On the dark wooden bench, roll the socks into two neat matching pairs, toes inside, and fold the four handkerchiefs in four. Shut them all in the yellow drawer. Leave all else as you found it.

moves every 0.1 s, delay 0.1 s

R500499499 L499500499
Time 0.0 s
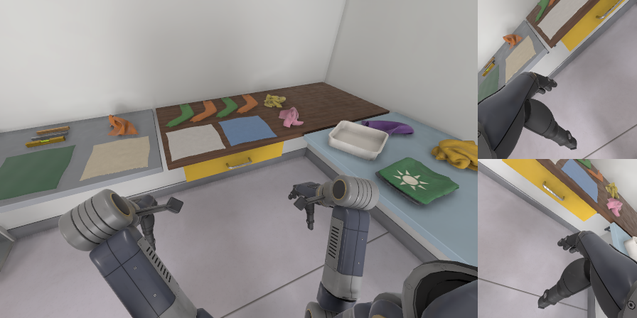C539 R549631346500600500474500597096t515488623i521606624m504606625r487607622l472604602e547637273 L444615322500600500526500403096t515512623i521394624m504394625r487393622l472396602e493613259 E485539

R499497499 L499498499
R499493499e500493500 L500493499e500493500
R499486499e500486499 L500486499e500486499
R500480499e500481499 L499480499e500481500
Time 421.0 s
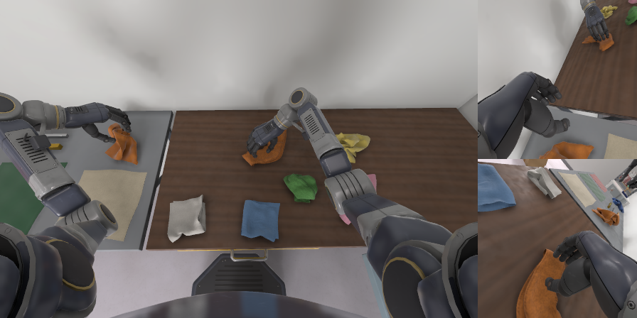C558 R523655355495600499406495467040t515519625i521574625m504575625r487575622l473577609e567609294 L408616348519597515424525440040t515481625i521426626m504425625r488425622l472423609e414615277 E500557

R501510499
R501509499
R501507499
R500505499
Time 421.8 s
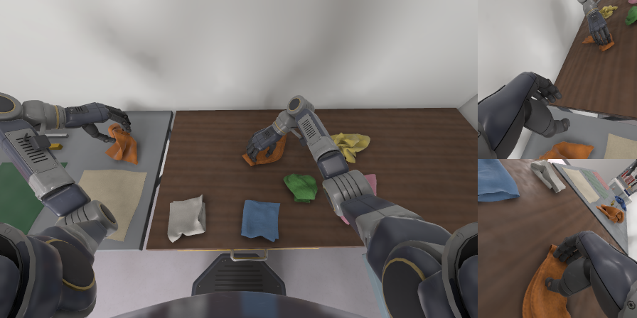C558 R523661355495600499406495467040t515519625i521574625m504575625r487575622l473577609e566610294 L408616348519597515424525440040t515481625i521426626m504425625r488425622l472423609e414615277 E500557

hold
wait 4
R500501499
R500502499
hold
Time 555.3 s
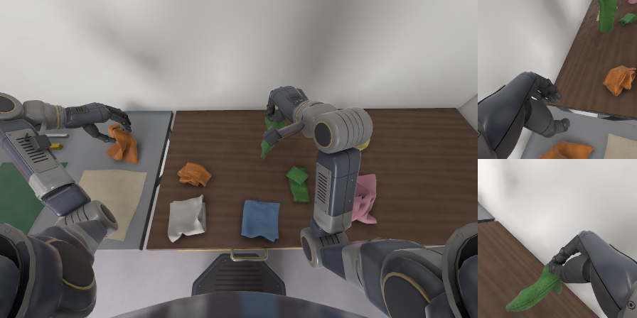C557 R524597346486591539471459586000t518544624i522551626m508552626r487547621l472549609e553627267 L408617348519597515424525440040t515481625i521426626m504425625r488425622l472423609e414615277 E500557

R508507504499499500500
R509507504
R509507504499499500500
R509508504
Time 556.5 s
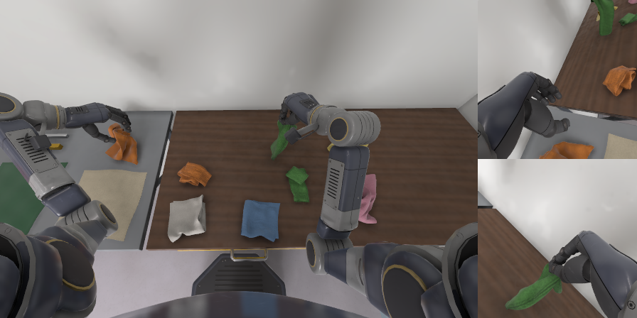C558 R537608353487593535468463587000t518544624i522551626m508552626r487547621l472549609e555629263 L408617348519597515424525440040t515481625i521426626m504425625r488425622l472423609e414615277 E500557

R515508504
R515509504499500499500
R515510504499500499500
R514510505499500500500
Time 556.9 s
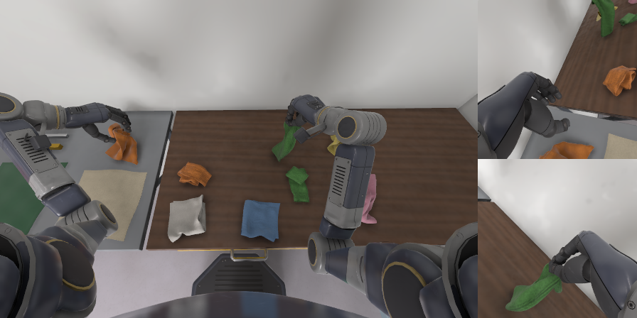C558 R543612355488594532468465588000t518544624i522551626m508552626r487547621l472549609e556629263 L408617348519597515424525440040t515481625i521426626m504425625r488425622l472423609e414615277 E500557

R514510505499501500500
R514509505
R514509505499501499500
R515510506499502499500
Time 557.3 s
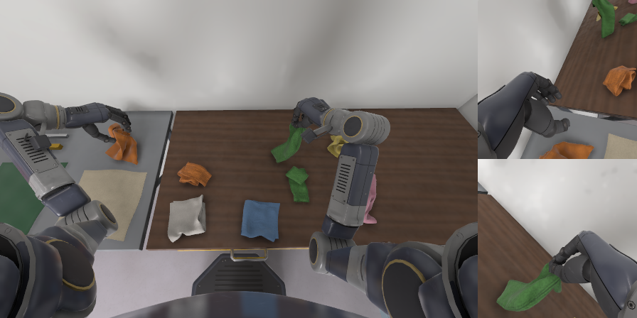C558 R549617358488594531468467589000t518544624i522551626m508552626r487547621l472549609e557629263 L408617348519597515424525440040t515481625i521426626m504425625r488425622l472423609e414615277 E500557

R514510506
R513510506499501500500
R513510506
R514509506499501500500
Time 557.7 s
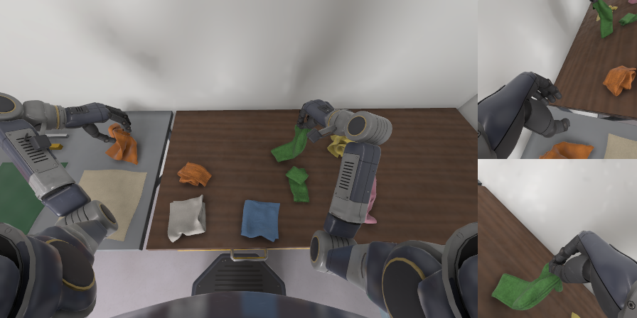C558 R555621361489595530470469590000t518544624i522551626m508552626r487547621l472549609e558628264 L408617348519597515424525440040t515481625i521426626m504425625r488425622l472423609e414615277 E500557

R513509506
R512509507500501499500
R512509507500501499500
R512508506499501500500
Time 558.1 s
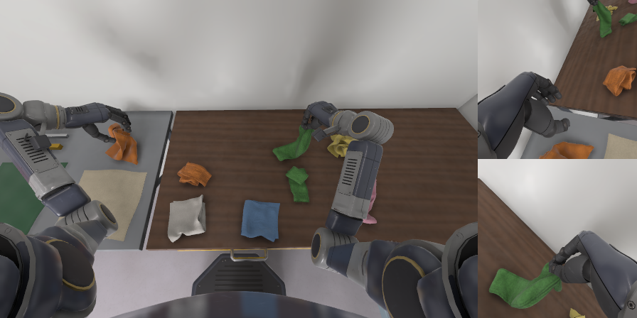C558 R560626364490595529471470591000t518544624i522551626m508552626r487547621l472549609e558628265 L408617348519597515424525440040t515481625i521426626m504425625r488425622l472423609e414615277 E500557

R511508505499502500500
R510509505
R510509505500502499500
R510508506499503500500
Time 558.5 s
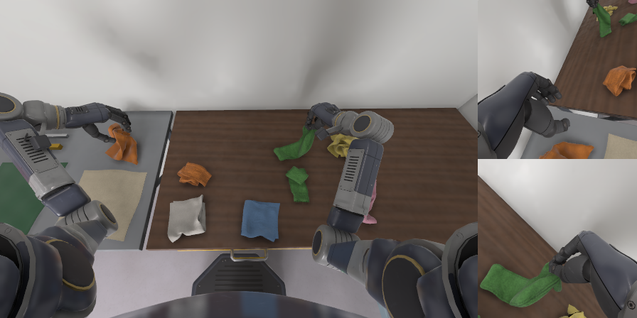C558 R565630367491596528472471592000t518544624i522551626m508552626r487547621l472549609e559627266 L408617348519597515424525440040t515481625i521426626m504425625r488425622l472423609e414615277 E500557

R510507506499503500500
R509507505
R508507504500502500500
R508507504499503500500
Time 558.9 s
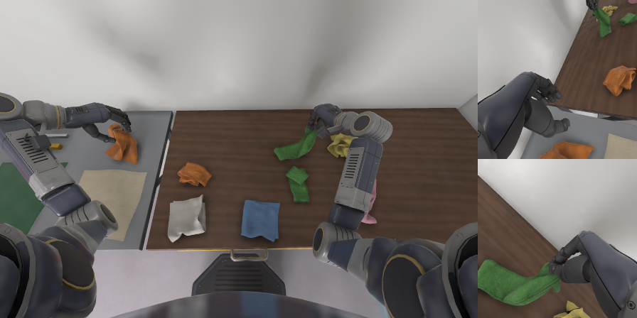C558 R569634369492596527476472593000t518544624i522551626m508552626r487547621l472549609e560627268 L408617348519597515424525440040t515481625i521426626m504425625r488425622l472423609e414615277 E500557

R508507504499503499500
R507506504
R506506504500502500500
R506505504
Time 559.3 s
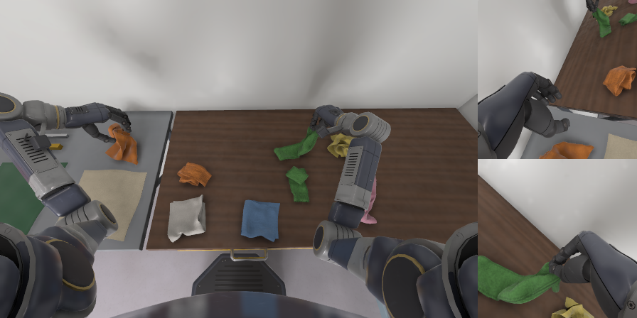C558 R572637372494596526479473594000t518544624i522551626m508552626r487547621l472549609e560627269 L408617348519597515424525440040t515481625i521426626m504425625r488425622l472423609e414615277 E500557

R506505504500502500500
R506504504
R505505503499501500500
R505504503499502500500
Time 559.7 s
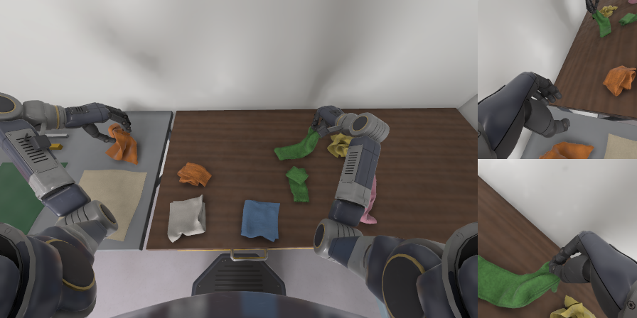C558 R574639374494596526481474595000t517544624i522551626m508552626r487547621l472549609e561626270 L408617348519597515424525440040t515481625i521426626m504425625r488425622l472423609e414615277 E500557

R505504503
R504504502500501500500
R504504502500501500500
R505504502500501499500
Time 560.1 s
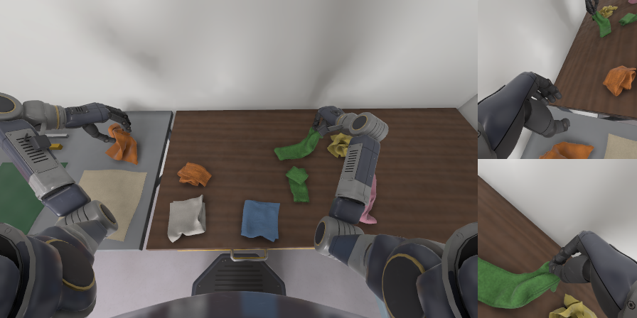C558 R576641375495597525483475595000t517544624i522551626m508552626r487547621l472549609e561626271 L408617348519597515424525440040t515481625i521426626m504425625r488425622l472423609e414615277 E500557

R505503503500501499500
R504503503500502500500
R503503502
R502502500
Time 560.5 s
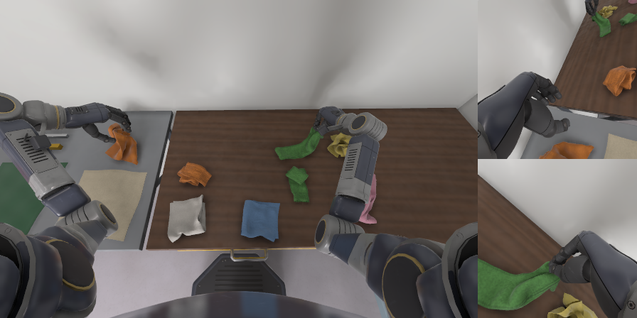C558 R578643377496597525485475596000t517544624i522551626m508552626r487547621l472549609e561625272 L408617348519597515424525440040t515481625i521426626m504425625r488425622l472423609e414615277 E500557

R501500499500500500500
hold
hold
hold
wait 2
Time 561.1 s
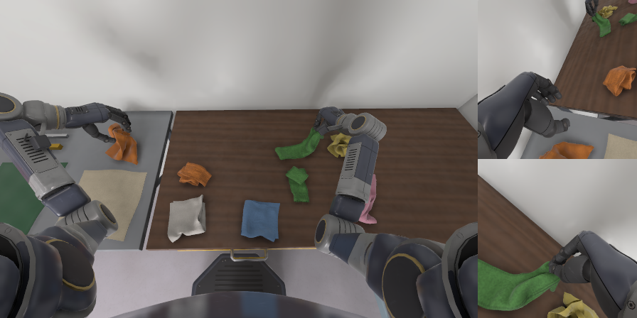C558 R578644377496597524485475596000t517544624i522551626m508552626r487547621l472549609e561625272 L408617348519597515424525440040t515481625i521426626m504425625r488425622l472423609e414615277 E500557

R500500499
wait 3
R500501500499501500500
R500502502498502500500
R501503503498503500500
R501503503498504500500
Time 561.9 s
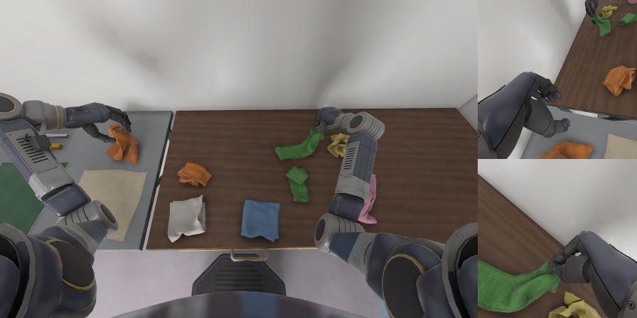C558 R578645378496597522488478597000t517544624i522551626m508552626r487547621l472549609e561625273 L408617348519597515424525440040t515481625i521426626m504425625r488425622l472423609e414615277 E500557

R501504503498504500500
R501505503497504500500
R501506504497505500500
R501506505496506500500m498491495
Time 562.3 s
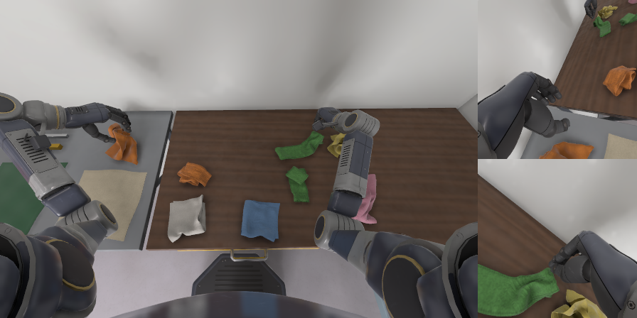C558 R579647380498598518495482598000t515546624i522551626m507547624r487547621l472549609e561624275 L408616348519597515424525440040t515481625i521426626m504425625r488425622l472423609e414615277 E500557

R501507506496507500500
R501507507496507500500
R501508508495507499500t502495502i499499500m501505502r500504500l500504500
R501507509495507499500
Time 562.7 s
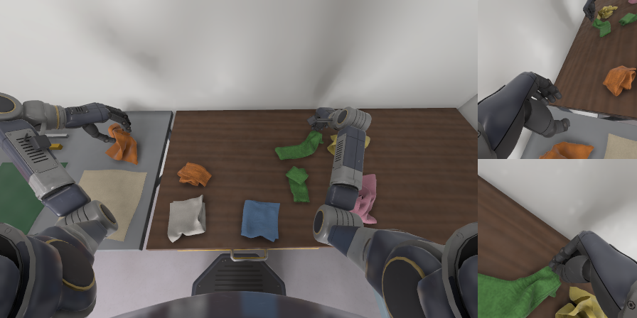C558 R579651383500599511505489599000t514547623i522552626m503546624r487547621l472550609e560622279 L408617348519597515424525440040t515481625i521426626m504425625r488425622l472423609e414615277 E500557

R500508508495508500500
R500508508495508500500t501508497i499492497m501500500
R500508509495507500500t502513495i499492497m501497499
R501507509495505501500t502511496m500498499
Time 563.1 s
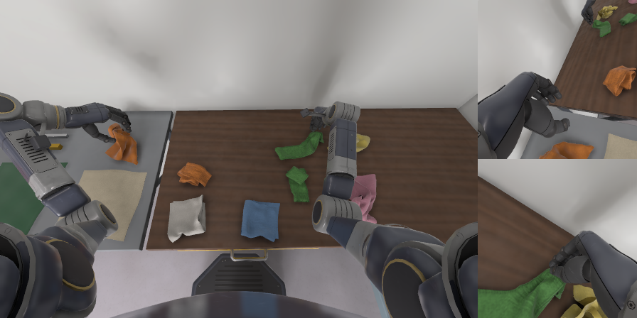C558 R579655387500600503516497599000t514544624i521552626m504550625r487551621l472553609e560619285 L408617348519597515424525440040t515481625i521426626m504425625r488425622l472423609e414615277 E500557

R501507509496504501500t501506497i500495498
R501506508496504501500t500501499i500498499m500500499
R500506507496504501500i500498499
R500505507497504501500t501503499i500497499m500499500
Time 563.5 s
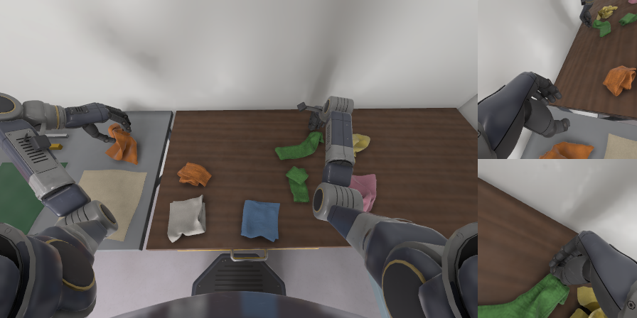C558 R579658391498600496522504597000t514543624i521552626m504550625r487551621l472553609e560614291 L408617348519597515424525440040t515481625i521426626m504425625r488425622l472423609e414615277 E500557

R500504506498503500500m500499500
R500503505498503500500
R501503504498503500500
R501502504498502501500
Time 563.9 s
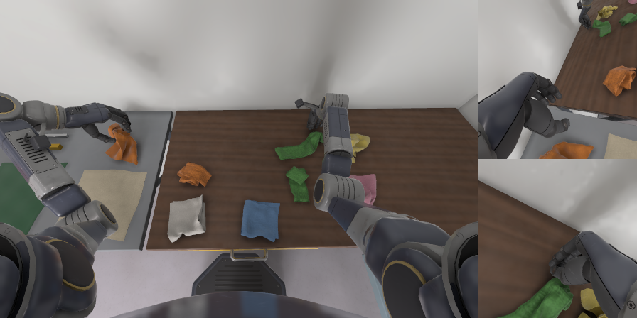C558 R579660393498600493527508596000t514543624i522552626m504550625r487551621l472553609e561610295 L408617348519597515424525440040t515481625i521426626m504425625r488425622l472423609e414615277 E500557

R500502503498502501500
R501502502
R501501501499501500500
hold
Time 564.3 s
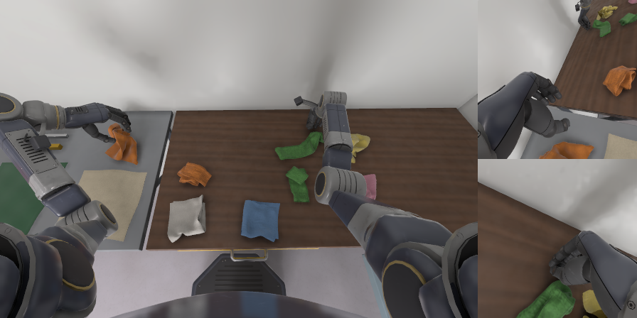C558 R579661395497599490529510595000t514543624i522552626m504550625r487551621l472553609e561608297 L408617348519597515424525440040t515481625i521426626m504425625r488425622l472423609e414615277 E500557

R500499499
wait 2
Rt500498499i500502500m500504500r500505501l499504500
Rt500488501i501515502m500512501r500509500l499508500
Rt500481500i501517500m500516501r500518501l500516500
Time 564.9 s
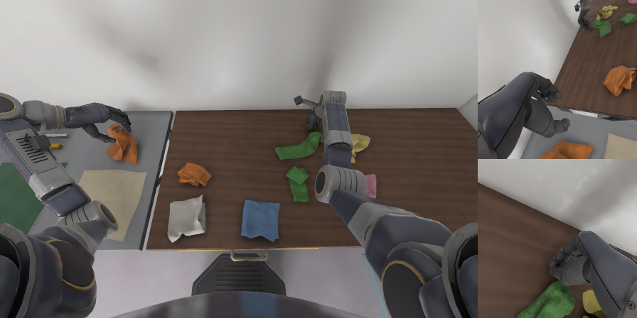C558 R579661395497599490529511595001t514540624i522556626m504555625r487555622l472557609e561607298 L408617348519597515424525440040t515481625i521426626m504425625r488425622l472423609e414615277 E500557

Ri500516500m500513500r500514500
Ri499506499m500508500r500509500
Rt500497500m500504500l501504500
Ri499499499
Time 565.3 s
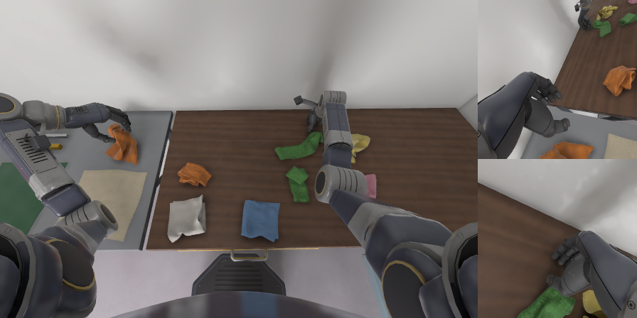C558 R579661395497599490529511595030t515524624i521570626m504569626r487569622l472571610e561607298 L408617348519597515424525440040t515481625i521426626m504425625r488425622l472423609e414615277 E500557

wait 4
R501498499
hold
hold
hold
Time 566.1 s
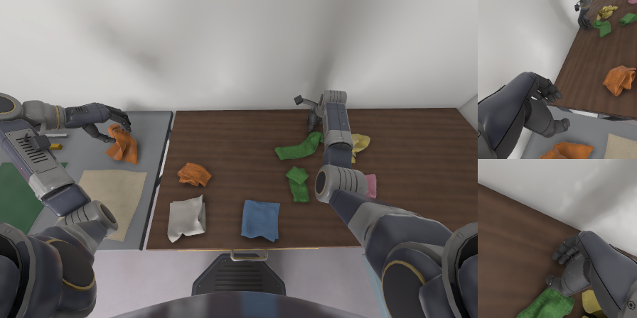C558 R579661395497599490529511595031t515524624i521570625m504569626r487570622l473571610e561607298 L408617348519597515424525440040t515481625i521426626m504425625r488425622l472423609e414615277 E500557

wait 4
R500496498t500496500i500505500m500505500r500505500l500506500
R500494498
R500494499
R500494499
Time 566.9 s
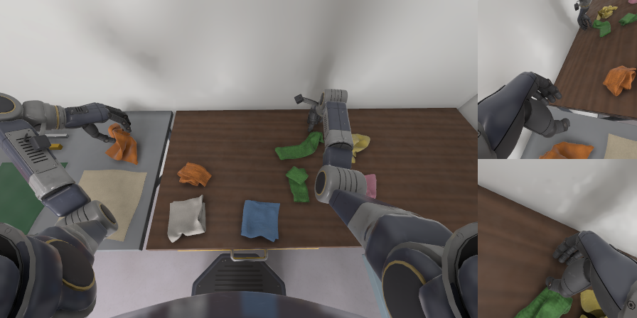C558 R579659395497599490529511595039t514520624i521574625m504574626r487574622l473577610e561607298 L408616348519597515424525440040t515481625i521426626m504425625r488425622l472423609e414615277 E500557

R500492499
R500492499
R501493498
R501492499
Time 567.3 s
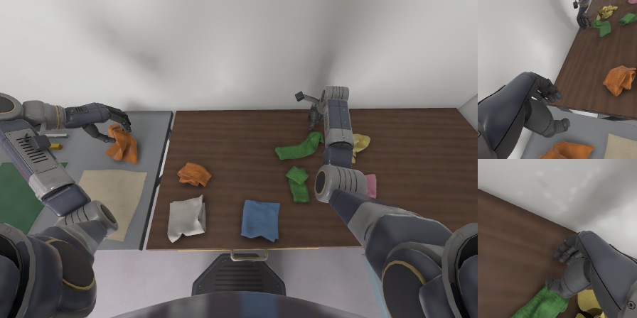C558 R579656395497599490529510595039t514520624i521574625m504574626r487575622l473577610e561607298 L408617348519597515424525440040t515481625i521426626m504425625r488425622l472423609e414615277 E500557

R501491499
R500490499
R500490498
R500489498501499500500
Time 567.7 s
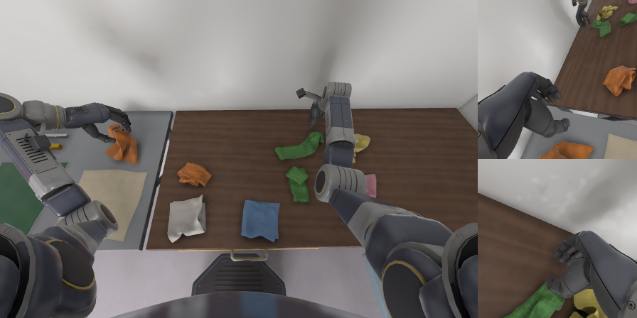C558 R579652395497599490529510595039t514520624i521574625m504574626r487575622l473577610e561607298 L408617348519597515424525440040t515481625i521426626m504425625r488425622l472423609e414615277 E500557

R499488495501498500500
R498487491502497500500
R495486485502496499500
R493485479502495499500
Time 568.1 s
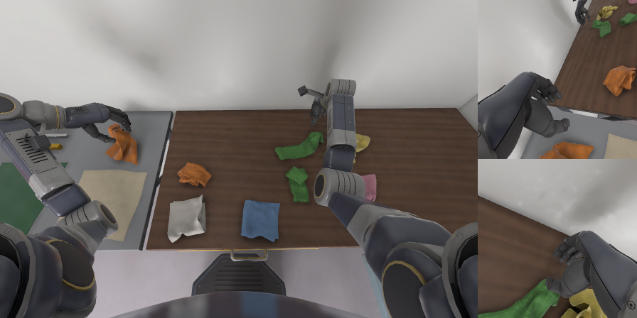C558 R578646391498600493525508596039t514520624i521574625m504574626r487575622l473577610e560610294 L408617348519597515424525440040t515481625i521426626m504425625r488425622l472423609e414615277 E500557

R491484474502495500500
R490484470502495500500
R489486466502495500500
R488487464502495500500
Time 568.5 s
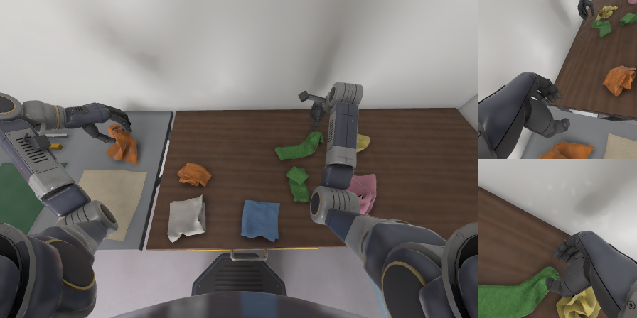C558 R573640379499600496518504598039t514520624i521574625m504574626r487575622l473577610e558619285 L408617348519597515424525440040t515481625i521426626m504425625r488425622l472423609e414615277 E500557

R488489464502494500500
R489492465502495500500
R490496467501496500500
R491498469501496500500
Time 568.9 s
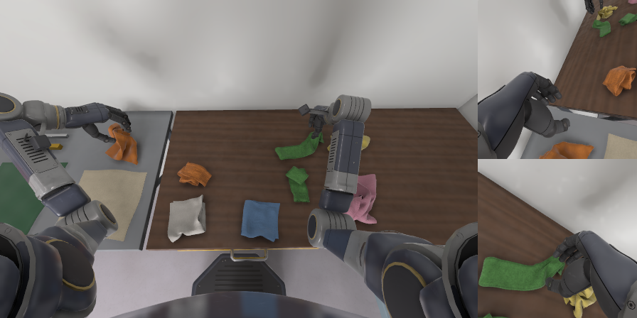C558 R568636364500600500511500599039t514520624i521574625m504574626r487575622l473577610e556625273 L408616348519597515424525440040t515481625i521426626m504425625r488425622l472423609e414615277 E500557

R492499472500497500500
R493500473500497500500
R493500474
R494500475499498500500
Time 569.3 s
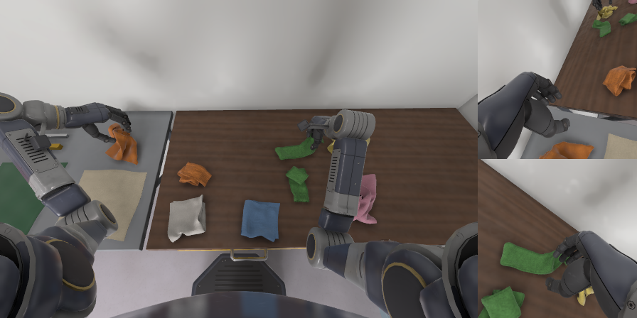C558 R565636352500600501507499600039t514520624i521574625m504574626r487575622l473577610e555629263 L408617348519597515424525440040t515481625i521426626m504425625r488425622l472423609e414615277 E500557

R494500476499498500500
R494500477500498500500
R495500479500498500500
R496500480
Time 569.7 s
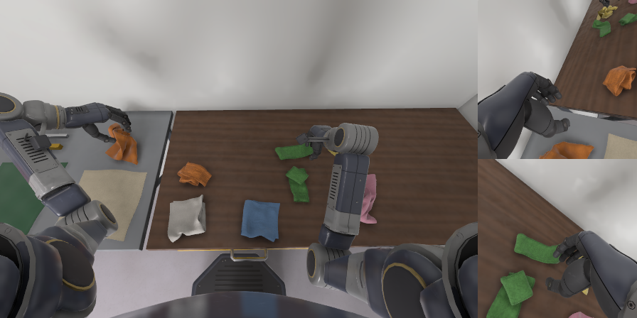C558 R562636343501600501504499600039t514520624i521574625m504574626r487575622l473577610e554630255 L408617348519597515424525440040t515481625i521426626m504425625r488425622l472423609e414615277 E500557

R496500482500498501500
R496500483
R497500484499499500500
R497499485
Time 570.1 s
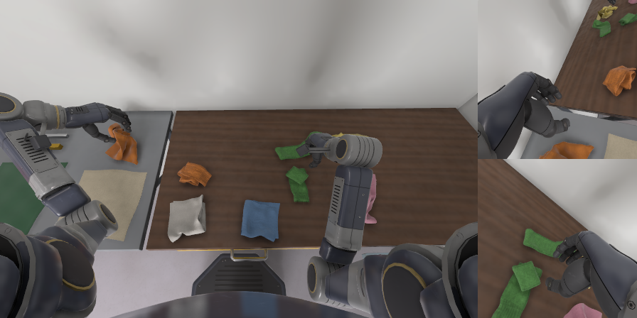C557 R560636335500600500502500600039t514520624i521574625m504574626r487575622l473577610e553631248 L408617348519597515424525440040t515481625i521426626m504425625r488425622l472423609e414615277 E500557

R497499487500499500500
R498500487
R498500488500499500500
R498500489
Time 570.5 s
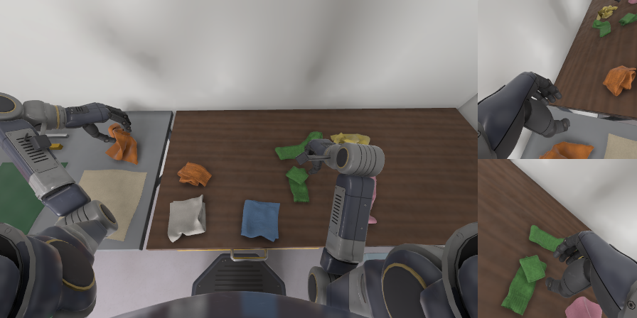C557 R559636330500600500500500600039t514520624i521575625m504574626r487575622l473577610e553631243 L408617348519597515424525440040t515481625i521426626m504425625r488425622l472423609e414615277 E500557

R499500493
hold
hold
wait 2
R503499503501498500500
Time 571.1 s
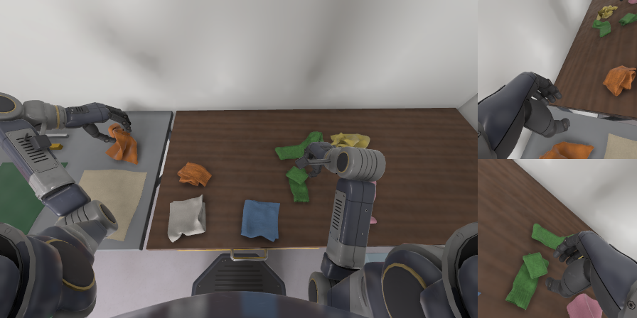C557 R558636329500600500500500600039t514520624i521574625m504574626r487575622l473577610e552631242 L408617348519597515424525440040t515481625i521426626m504425625r488425622l472423609e414615277 E500557

R506499506501497501500
R508500508501496501500
R509500509501496500500
R510500510501496500500
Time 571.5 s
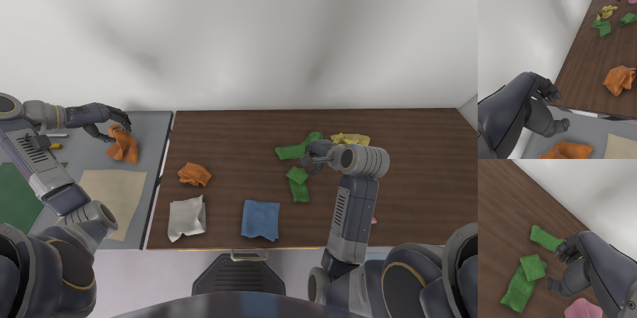C557 R561636332500600501495499600039t514520624i521575625m504574626r487575622l473577610e553631246 L408617348519597515424525440040t515481625i521426626m504425625r488425622l472423609e414615277 E500557

R511500511501495500500
R512500513501494501500
R513500515501494501500
R515499517502493500500
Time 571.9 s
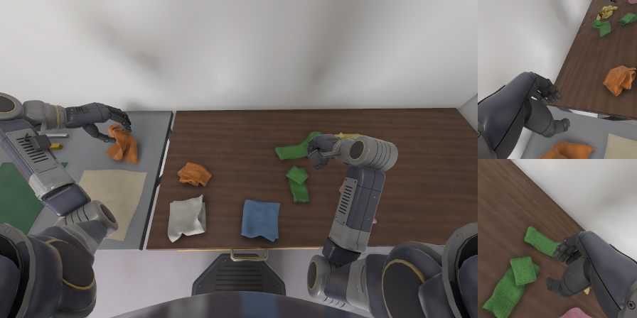C557 R565636338499600502487498599039t514520624i521575625m504574626r487575622l473577610e554631253 L408617348519597515424525440040t515481625i521426626m504425625r488425622l472423609e414615277 E500557

R516499518502492500500
R518500519502492501500
R518500521502491501500
R519500522502491501500
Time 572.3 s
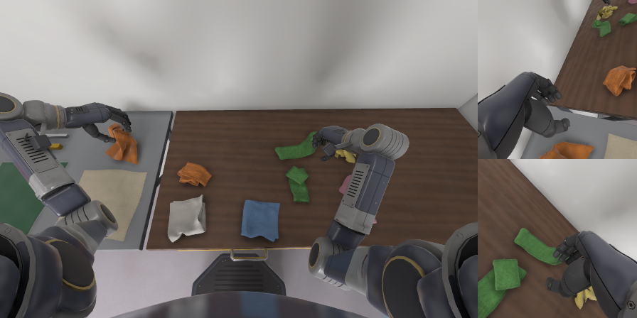C557 R572636346497600505475495597039t514520624i521574625m504574626r487575622l473577610e558629263 L408617348519597515424525440040t515481625i521426626m504425625r488425622l472423609e414615277 E500557

R520499522502491501500
R520499522503491501500
R519499523503491500500
R519500522502491500500
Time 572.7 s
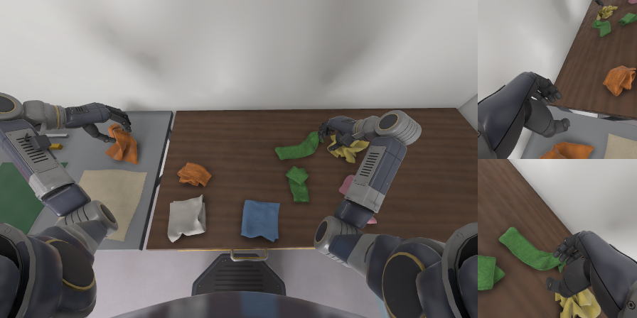C558 R581636357495600507462491592039t514520624i521575625m504574626r487575622l473577610e564624274 L408617348519597515424525440040t515481625i521426626m504425625r488425622l472423609e414615277 E500557

R518500521502491501500
R517499520502491501500
R516499519502492500500
R515499517502493500500
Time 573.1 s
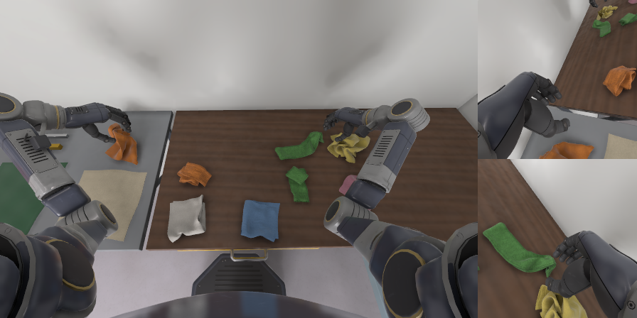C558 R588636366493599509449489585039t514520624i521575625m504574626r487575622l473577610e571617284 L408617348519597515424525440040t515481625i521426626m504425625r488425622l472423609e414615277 E500557

R513499515502494500500
R512499513502494500500
R511500512502495501500
R510500511501496501500
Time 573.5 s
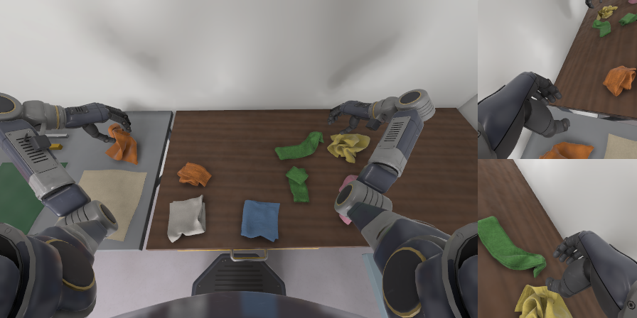C558 R594636373491599510441487580039t514520624i521575625m504574626r487575622l473577610e576610290 L408616348519597515424525440040t515481625i521426626m504425625r488425622l472423609e414615277 E500557

R508499509501496500500
R507499508501496500500
R506499507501497500500
R504499504
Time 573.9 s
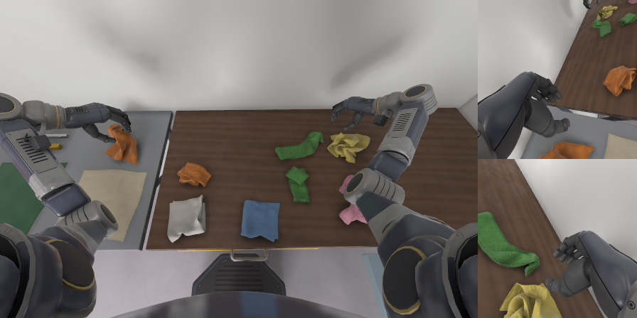C558 R597636378490599511436485576039t514520624i521575625m504574626r487575622l473577610e580604294 L408616348519597515424525440040t515481625i521426626m504425625r488425622l472423609e414615277 E500557

hold
hold
hold
hold
R497499494500501500500t501502500i500497500m500497500r500497500l500498500
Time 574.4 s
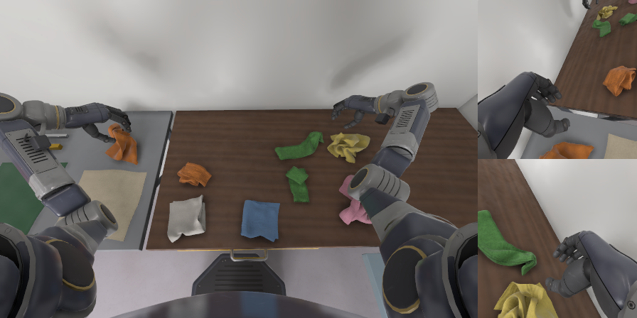C558 R598636379490599511436485575039t514520624i521575625m504574626r487575622l473577610e580604294 L408616348519597515424525440040t515481625i521426626m504425625r488425622l472423609e414615277 E500557

R494499490500502500500t501507499m500497499l500497500
R492500489499503499500t500502500m500498500l500499500
R492500488499504499500t501508499i500496499m500498499l500498500
R491499487499504500500t500498501i500499500m500500501
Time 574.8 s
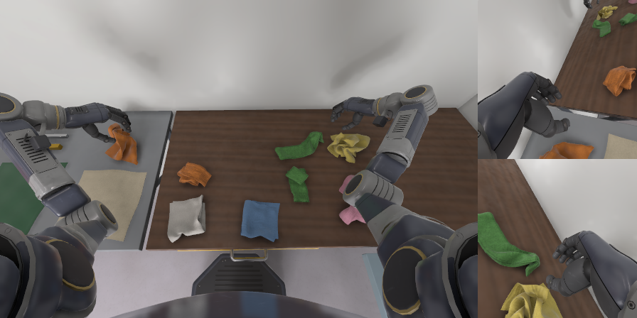C558 R596636375492599511439486578032t515524624i521572625m504571625r487572622l473575610e577610290 L408616348519597515424525440040t515481625i521426626m504425625r488425622l472423609e414615277 E500557

R490499486499504500500m500501500
R489499484499504499500m500501500
R489500482499505499500i500501500
R487500481499506500500
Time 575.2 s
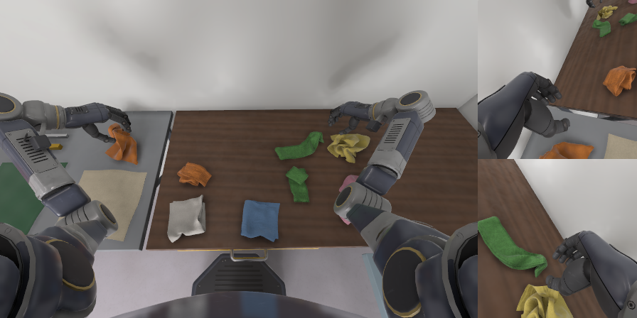C558 R591636369493599510444488582033t515523625i521571625m504572625r487572622l473574610e572616284 L408616348519597515424525440040t515481625i521426626m504425625r488425622l472423609e414615277 E500557

R486499480499506500500
R485499478498507499500
R484500477498507499500
R483500475498508499500
